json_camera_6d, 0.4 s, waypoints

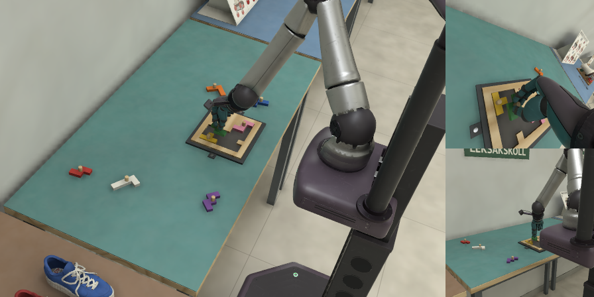R -11 -80 1807, -11 72 69, -37 -67 64, 5, tips 15 35 125, 24 55 125, 6 57 125, -10 41 63, -21 39 57. Base. Camera 1256, 11 -72 -69
{"arm": {"position": [-0.011, -0.080, 1.807], "rotation": [-0.924, 0.186, -0.336, -0.369, -0.670, 0.645], "gripper": 0.005, "thumb": [0.015, 0.035, 0.125], "index": [0.024, 0.055, 0.125], "middle": [0.006, 0.057, 0.125], "ring": [-0.010, 0.041, 0.063], "little": [-0.021, 0.039, 0.057]}, "base": [0.000, 0.000, 0.000]}

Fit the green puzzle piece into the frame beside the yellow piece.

{"arm": {"position": [-0.013, -0.074, 1.815], "rotation": [-0.909, 0.217, -0.355, -0.407, -0.643, 0.649], "gripper": 0.000, "thumb": [0.015, 0.038, 0.124], "index": [0.023, 0.054, 0.125], "middle": [0.006, 0.055, 0.124], "ring": [-0.010, 0.041, 0.063], "little": [-0.021, 0.039, 0.057]}, "base": [0.000, 0.000, 0.000]}
